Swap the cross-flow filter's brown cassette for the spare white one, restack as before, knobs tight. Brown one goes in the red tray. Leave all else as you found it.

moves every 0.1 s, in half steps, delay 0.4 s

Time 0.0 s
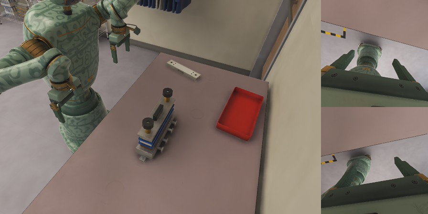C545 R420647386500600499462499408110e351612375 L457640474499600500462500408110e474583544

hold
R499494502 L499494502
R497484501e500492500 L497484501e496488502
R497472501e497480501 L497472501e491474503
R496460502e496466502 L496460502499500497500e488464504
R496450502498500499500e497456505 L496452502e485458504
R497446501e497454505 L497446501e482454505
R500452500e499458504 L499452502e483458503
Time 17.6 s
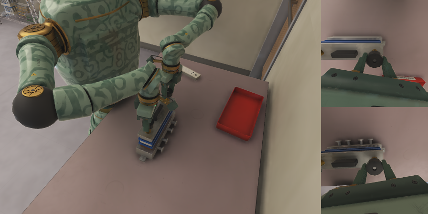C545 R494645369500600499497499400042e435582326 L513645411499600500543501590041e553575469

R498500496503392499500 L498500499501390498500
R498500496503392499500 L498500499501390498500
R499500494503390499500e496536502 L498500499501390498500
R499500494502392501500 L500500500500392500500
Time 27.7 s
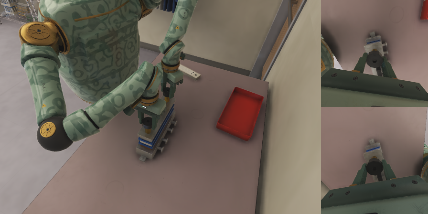C545 R494644369500600501411500546042e434611331 L512644410499600499564500423041e529536457

hold
hold
R499498502500504500500e501504503 L499498502498506499500
R499498502500520500500e502498501 L500498500498522499500
R500500500499542502500 L500498500500544500500
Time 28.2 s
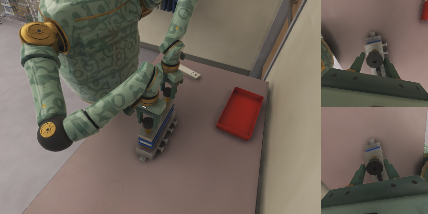C545 R494644369500600501411500546053e434611331 L512645410499600500564500423054e529536456

R500500500499572502500 L500500500500574500500
R500498500500598500500 L500500500500598500500
R499498502500608500500e495472489 L499500502500606500500
R499498502500608500500 L497500501500608500500
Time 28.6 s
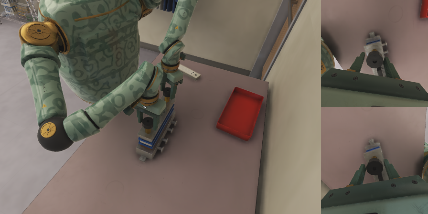C545 R494644369500600501415500552053e434611331 L512644410499600499558499419054e529536457

R500498500500610500500 L499500502500610500500
R498500499500608500500 L500500500500608500500
R497500501500608500500 L500500500500608500500
R499498502500608500500e501476496 L500500500500610500500
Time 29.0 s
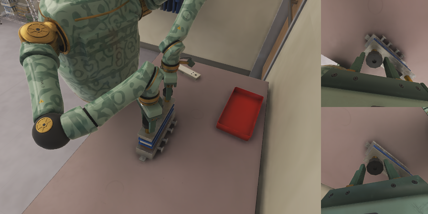C545 R494644369500600501465499594053e434604329 L512644410499600499495499400054e538543461

R499498502499608502500 L499500502500608500500
R499498502499610502500 L499500502500608500500
R500498500500610500500 L499498502500610500500
R500500500500608500500 L498498499500610500500
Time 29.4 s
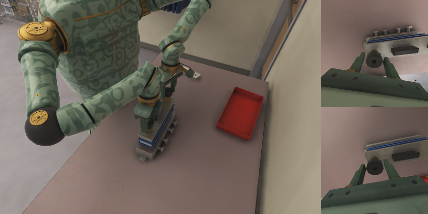C545 R494644369500600501546499589053e434597327 L512645410499600499423499436054e545552464

R500500500500608500500 L498500499498608499500
R499498502500610500500 L500500500498608499500
R499498502500610500500 L499500502500610500500
R499498502500608500500 L499500502501610498500
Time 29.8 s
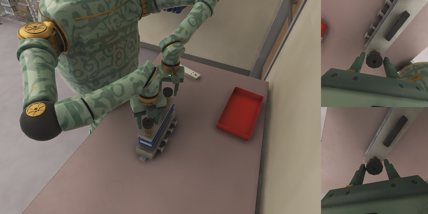C545 R494644369500600500599500516053e434589326 L512644411499600500403499524054e550563467

R499498502500608500500 L499500502500610500500
R499498502502608501500e503478502 L500500500500608500500
R500500500502608501500 L500500500498608499500
R500500500499608502500 L500500500498608499500
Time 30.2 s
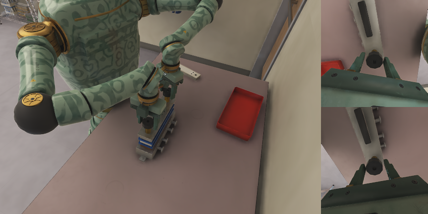C545 R494644369500600500578500438053e434582326 L512645411499600500452500588054e552571468

R499498502499608502500 L499500502500608500500
R499498502500610500500 L499500502500608500500
R499498502500610500500 L500498500500608500500
R499498502500610500500 L500498500500610500500
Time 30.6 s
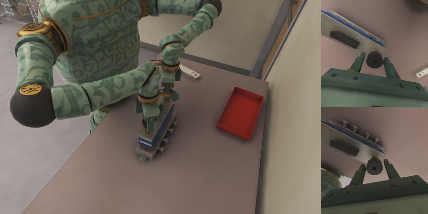C545 R494644369500600500518500402053e435578326 L513645411499600500523501597054e554577469

R500500500500608500500 L500500500498610499500
R499500502500602500500 L499500502498602499500
R499498502500578500500 L499500502500578500500
R498498499500550500500 L497500501500552500500
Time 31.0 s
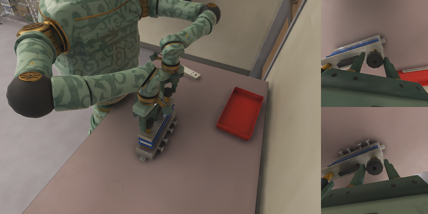C545 R494644369500600500431500427053e436570328 L513645411499600500592501540054e554586470

R498498499500524500500 L498500499500524500500
hold
L499498502500500500500
L499498502
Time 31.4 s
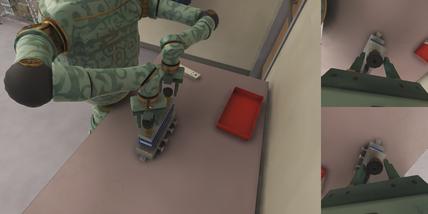C545 R494644369500600500402500481053e437565329 L513645411499600500598501478054e554591470

R499500502500500500460 L500500500500500500460
R499500502500500500460 L500500500500500500460
R499500502500500500460 L500500500500500500460
R499500502500500500490 L500500500500500500490
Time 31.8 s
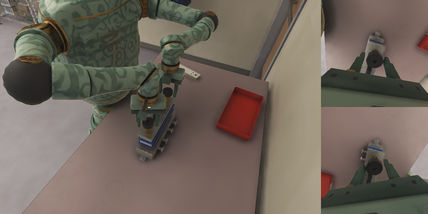C545 R493644368500600500400500492053e437564330 L513645411499600500595501468054e554591470

R499500502500496500490 L500498500500494500490
R499500502500480500490e498512496 L500498500500478500490
R499500502500458500500 L499498502500458500500
R499500502500426500500 L499498502500428500500
R499500502500402500500 L499498502500402500500
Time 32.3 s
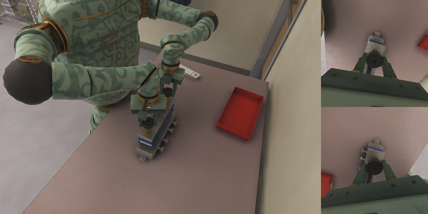C545 R494644368500600500400500492043e437564330 L513645411499600500595501468042e554591470

R499500502500394500500 L499498502500394500500
R499500502501390498500 L497498501500392500500
R499500502501392498500 L497498501500392500500
R499500502501392498500 L497498501500390500500
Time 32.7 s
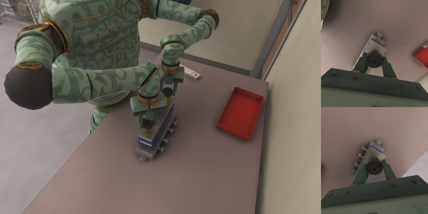C545 R494644368500600500408500460043e436568329 L513645411499600500600501500042e554588470

R499500502501392498500 L497498501500390500500
R499500502501390498500 L497498501500390500500e497474498
R500500500503392499500 L497498501500392500500
R500500500503390499500 L497498501500392500500
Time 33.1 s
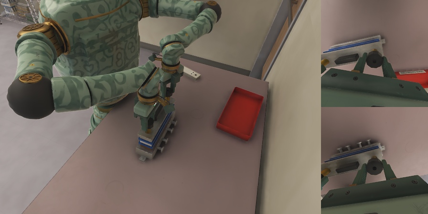C545 R494644369500600500476500403043e435575327 L513645411499600500560501580042e554578469

R500500500503392499500e497538498 L497498501500392500500
R500500500502392501500 L497498501500392500500
R500500500502392501500 L496498499500392500500
R500500500502392501500 L497498501500390500500
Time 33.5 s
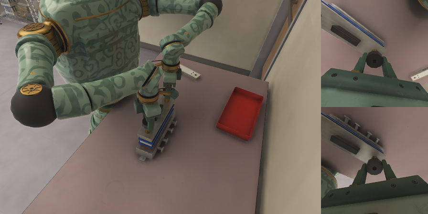C545 R494644369500600499547500412043e435580326 L513645411500600500491500600042e553573468

R500500500502390501500 L498496499500390500500
R500498500502390501500 L498496499500392500500
R500498500502390501500 L498494499500390500500
R500498500502392501500 L498494499500390500500
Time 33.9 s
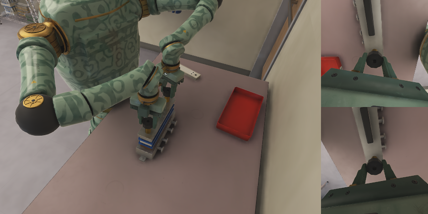C545 R494644369500600499597500474043e434587326 L513644411499600500421500562042e551565467

R500496500500392500500e500532507 L498494499500392500500
R500496500500390500500 L498492499500390500500
R500494500500390500500 L500492500500392500500
R500494500500390500500 L500490500500392500500
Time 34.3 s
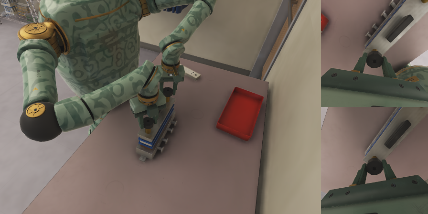C545 R494644369501600500584499554043e434593326 L513644411499600500401499483042e548557465

R500494500500390500500e506528509 L500490500500390500500
R500492500500392500500 L500488500501390498500
R500492500500392500500 L500488500501390498500
R500492500500398500500e505528513 L500486500501398498500
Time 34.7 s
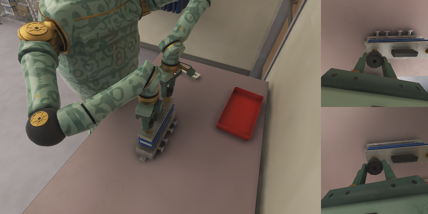C545 R494644369501600500517499599043e434600328 L512644411499600499446499416042e542548463

R500490500500422500500 L501486503501422498500
R502490501498450499500 L501486503501450498500
R502490501498476499500 L501484503501476498500
hold
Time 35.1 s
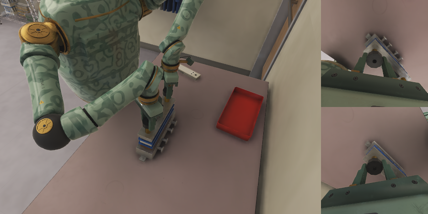C545 R494643369500600501438500579043e434606330 L512644410499600499526500403042e534539459

hold
R500490500500500500511 L499484502500500500512
hold
hold
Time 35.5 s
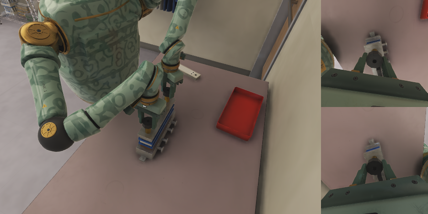C545 R494643369500600501412500547043e435610332 L512644410499600499563500423042e528535457

hold
R500500500500506500500 L500502500501506498500
R499500502500522500500 L500502500501522498500
R499500502498542499500 L499500502500542500500
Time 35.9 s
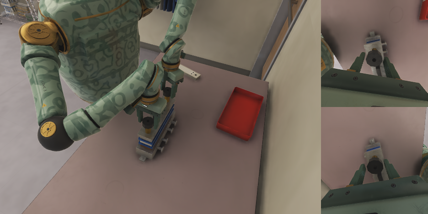C545 R494642369500600501411500546054e435610331 L512642410499600498564500423054e528534458

R499500502500572500500 L501500503502572501500
R499500502500598500500e498474489 L501500503500598500500
R500498500500608500500 L499502502500608500500
R500498500500608500500 L497500501500608500500
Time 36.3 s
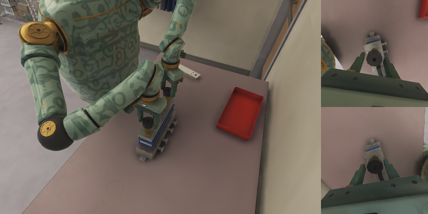C545 R494642369500600501417500556054e435608331 L512642410500600499555500416054e530536458

R498498499500608500500 L498498499500610500500
R499500502500608500500 L500500500500608500500
R499500502500610500500e499474494 L499502502500608500500
R499500502500608500500 L499500502500608500500
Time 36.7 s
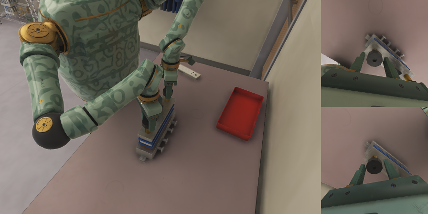C545 R494643369500600500476500597054e434601328 L512643411499600499485499401054e540544462

R499498502500608500500 L500500500500610500500
R500498500500608500500 L500500500500608500500
R500500500500610500500 L499500502500608500500
R500500500500608500500 L497500501500608500500
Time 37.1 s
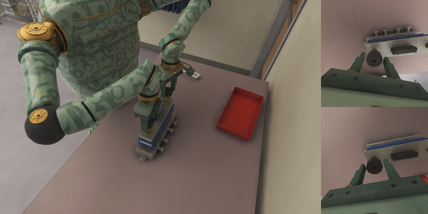C545 R494643369500600500546500589054e434596327 L512643410499600499423499436054e545551465

R497498501500608500500e498480499 L498500499501610498500
R497498501500610500500 L500500500501610498500
R499500502500608500500 L499500502500608500500
R502500501500608500500 L499500502500608500500
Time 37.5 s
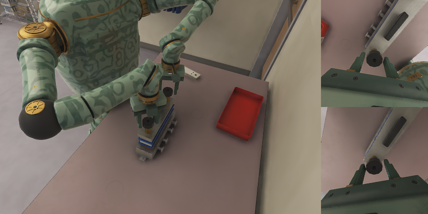C545 R494643369500600500597500526054e434589326 L513643411499600499401499514054e549560467

R500500500502610501500 L500500500500610500500
R497500501502608501500 L500500500500610500500
R499500502500608500500 L499500502500608500500
R499498502500608500500 L499500502500608500500
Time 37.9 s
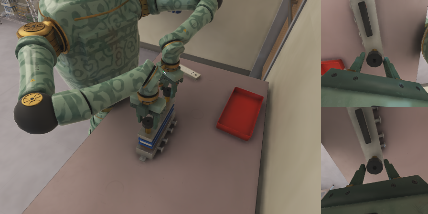C545 R494643369500600500579500438054e435582326 L513643411499600500452500588054e552570468

R499498502500610500500 L499500502500610500500
R499500502500608500500 L498500499500608500500
R500500500500608500500 L498500499500608500500
R500498500500610500500 L500500500500610500500
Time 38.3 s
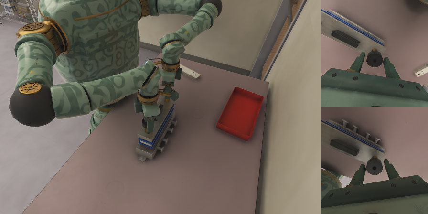C545 R494643369500600500518500402054e435577327 L513643411500600500522500597054e554576469

R499498502500610500500 L499500502500610500500
R499500502500602500500 L499500502500602500500
R499500502500578500500 L500500500500578500500
R500500500500550500500 L500500500500550500500
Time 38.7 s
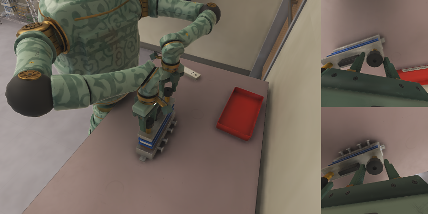C545 R494644369500600500439500420054e436571328 L513644411499600500587501549054e554584470

R500500500500524500500 L499500502500524500500
hold
hold
R499498502500500500460 L500500500500500500460
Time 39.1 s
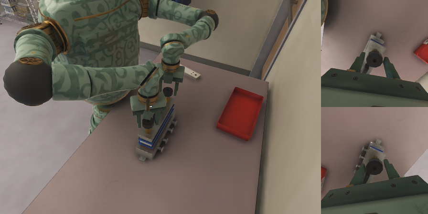C545 R494644369500600500401500486054e437564330 L513644411499600500597501474054e554591470

R499498502500500500460 L500500500500500500460
R499500502500500500460 L500498500498500499460
R500500500500500500490 L500498500498500499490
R500500500500498500490 L500498500498500499490
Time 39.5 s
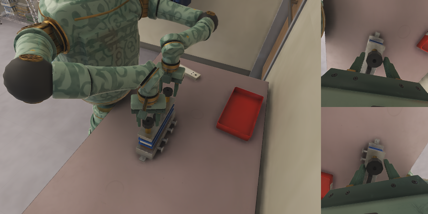C545 R494644369500600500400500492054e437564330 L513644411499600500595501468054e554592470

R500500500500488500490 L500498500498488499490
R500500500500470500500 L500498500498470499500
R500498500500442500500 L500498500498442499500
R500498500500414500500 L500498500498412499500
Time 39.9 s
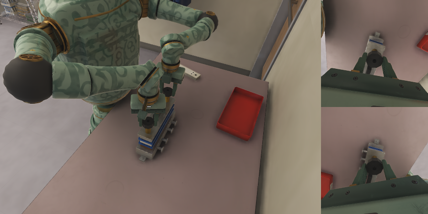C545 R494644369500600500400500492043e437564330 L513644411499600500595501468042e554592470

R500498500501398498500e491534489 L500498500498396499500
R500498500501392498500 L500498500498392499500
R500498500500390500500 L500498500498390499500e499470497
R500498500500390500500 L500498500499392497500
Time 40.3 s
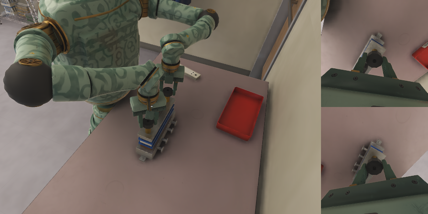C545 R494644369500600500408500460043e437566329 L513644411499600500600501500042e554589470

R500498500501390498500 L500498500501392498500
R500498500501392498500 L498500499500392500500
R502498501500392500500 L500500500499392497500
R502498501500392500500 L500500500501390498500
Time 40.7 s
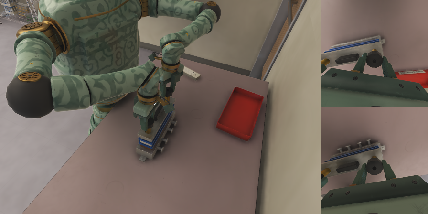C545 R493644369500600500467500406043e436572327 L513644411499600500568501574042e554582470

R501498503501390498500 L500500500501390498500
R499498502501390498500 L498500499500390500500
R499498502500392500500e498534499 L498500499500390500500
R499498502500392500500 L498500499501392498500
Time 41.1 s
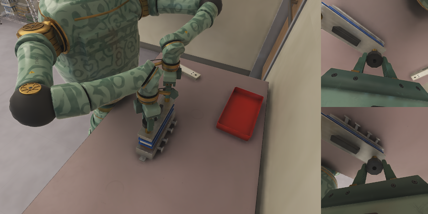C545 R494644368500600500555500417043e435580326 L513644411499600500482500598042e553572469

R499498502502392501500 L500500500500392500500
R499496502502392501500 L500498500500392500500
R499496502500390500500 L500498500500392500500
R499494502500390500500 L500498500500390500500
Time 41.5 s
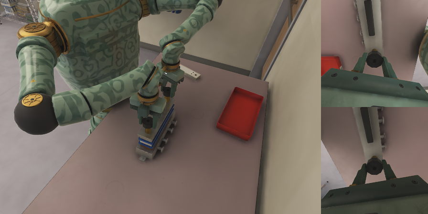C545 R494643368500600500599500485043e434587326 L513644411499600499415500553042e551564467

R499494502502392501500 L498496499500390500500
R497494501500392500500 L498496499500390500500
R497496501501392498500e498532506 L499496502500392500500
R499496502500392500500 L499496502500392500500e475464490
